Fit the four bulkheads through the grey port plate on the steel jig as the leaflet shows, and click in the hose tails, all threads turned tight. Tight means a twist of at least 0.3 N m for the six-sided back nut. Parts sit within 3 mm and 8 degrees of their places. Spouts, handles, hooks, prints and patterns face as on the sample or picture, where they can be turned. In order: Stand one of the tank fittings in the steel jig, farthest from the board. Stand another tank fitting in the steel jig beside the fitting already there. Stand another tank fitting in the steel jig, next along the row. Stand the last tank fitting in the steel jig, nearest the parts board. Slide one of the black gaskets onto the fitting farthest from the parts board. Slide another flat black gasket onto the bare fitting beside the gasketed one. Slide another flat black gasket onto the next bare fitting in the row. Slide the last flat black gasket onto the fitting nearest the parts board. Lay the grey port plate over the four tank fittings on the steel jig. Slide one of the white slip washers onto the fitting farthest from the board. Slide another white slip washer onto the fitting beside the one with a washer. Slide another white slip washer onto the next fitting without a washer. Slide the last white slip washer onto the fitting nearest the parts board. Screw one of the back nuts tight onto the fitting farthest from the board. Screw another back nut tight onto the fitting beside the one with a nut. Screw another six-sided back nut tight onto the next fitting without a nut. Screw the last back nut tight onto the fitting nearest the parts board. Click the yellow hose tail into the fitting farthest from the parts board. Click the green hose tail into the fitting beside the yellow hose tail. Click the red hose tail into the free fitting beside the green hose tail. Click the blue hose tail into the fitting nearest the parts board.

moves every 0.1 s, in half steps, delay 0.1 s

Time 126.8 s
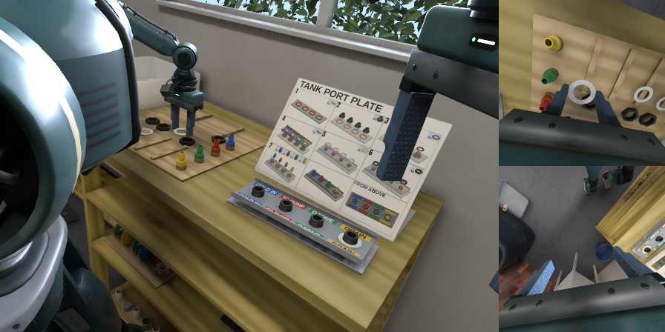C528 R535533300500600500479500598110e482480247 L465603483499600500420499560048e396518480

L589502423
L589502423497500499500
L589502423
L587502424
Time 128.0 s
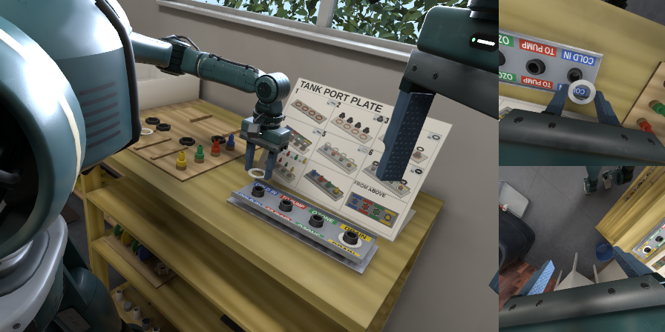C528 R535533300500600500479500598110e482480247 L520603435500600500420500560048e458548479

L585502424e593506437
L586500426
L585502424
L582506428
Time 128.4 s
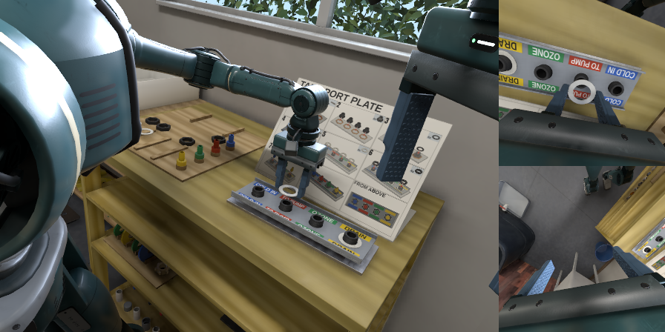C528 R535533300500600500479500598110e482480247 L538603419500600500419500559048e478551465

L562522445
L539534468
L517528488
L504512498
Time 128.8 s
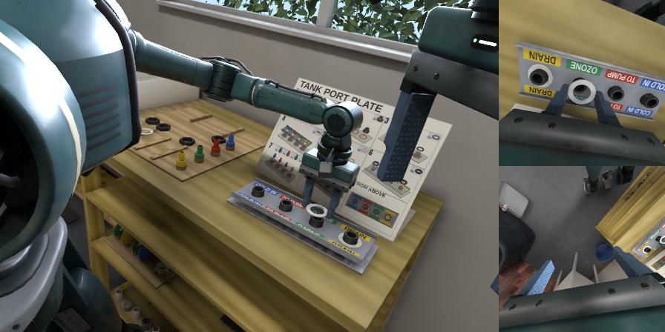C528 R535533300500600501479500598110e482480247 L552607407500600500420500559048e490552451

hold
hold
hold
L500504500
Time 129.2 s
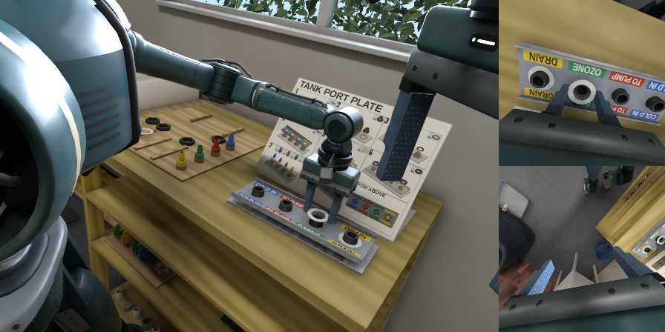C528 R535533300500600501479500598110e482480247 L552608407500600500420500559048e490553450

L500508500
L500510500
L500510500
L500510500
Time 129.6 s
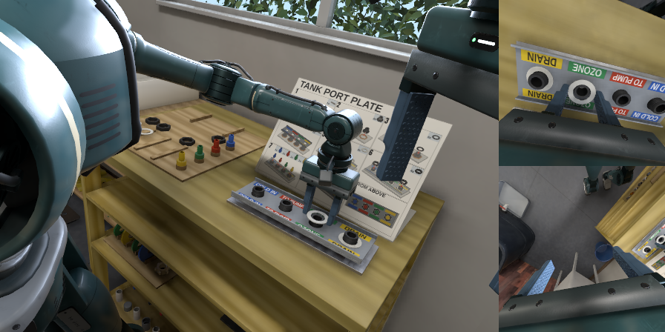C528 R535533300500600501479499598110e482480247 L552610407500600500420500559048e490554450

L500510500
L500510500
L500510500
L500510500
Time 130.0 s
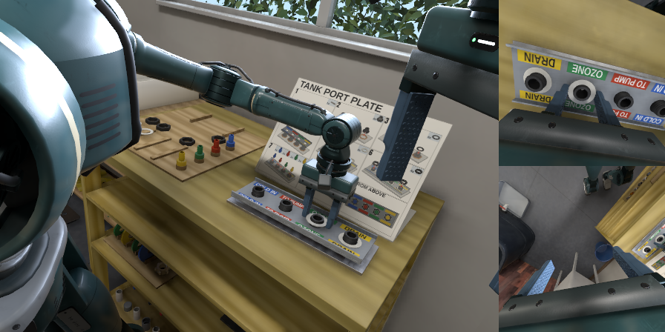C528 R535533300500600501479499598110e482480247 L552612407500600500420500559048e489555450

L500508500
hold
L500502500
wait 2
L500500500500500500512
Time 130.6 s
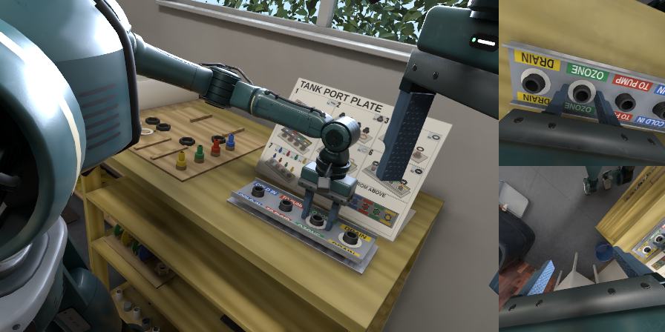C528 R535533300500600501479499598110e482480247 L552613407500600500420500559048e489555449

hold
hold
hold
L500494500
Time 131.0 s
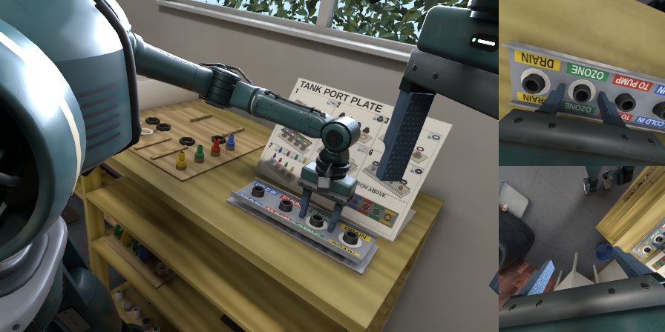C528 R535533300500600501479499598110e482480247 L552613407500600500420500559060e489555449

L500472500
L497450503
L472448525e483476538
L444460548500500500503e457480566
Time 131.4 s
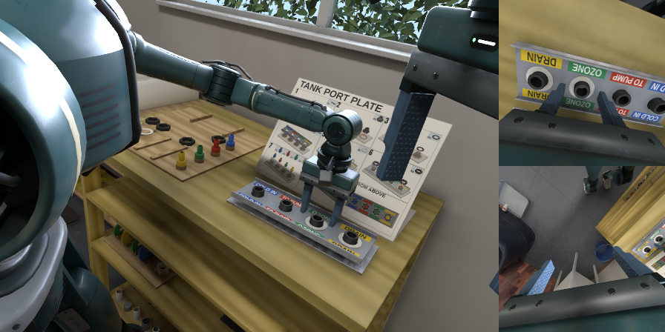C528 R535533300500600501479499598110e482480247 L552608407500600500420500559060e489553450

L424480565
L417494570
L414500574
L414500574
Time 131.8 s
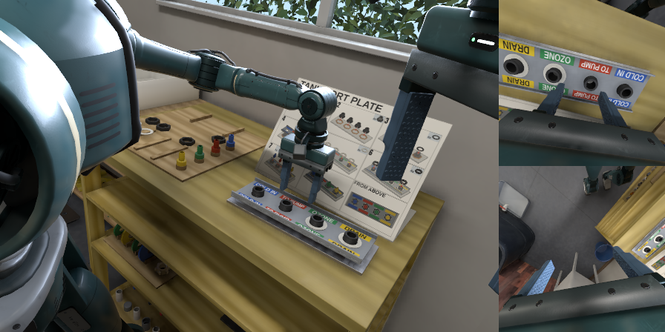C528 R535533300500600501479499598110e482480247 L538603419501600500420501559063e477551465

L412500574
L414500574
L414500574
L413500572
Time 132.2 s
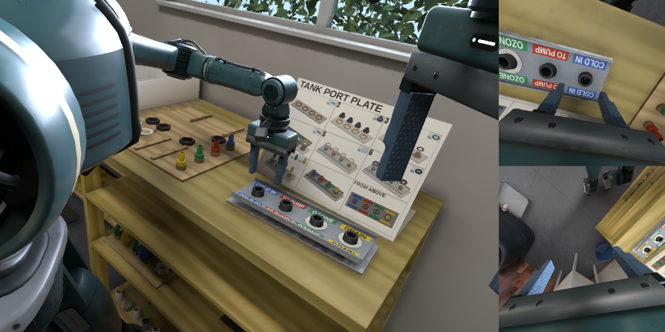C528 R535533300500600501479499598110e482480247 L520603435501600500420501559063e458549479

L413500572
L416498573
L414498574
L414500574
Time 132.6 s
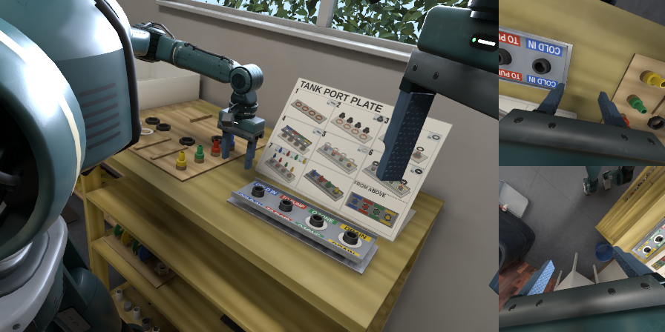C528 R535533300500600501479499598110e482480247 L502603450501600500420501559063e435541486

L414500574
L414500574503500501500
L414500574
L414498574e413446474
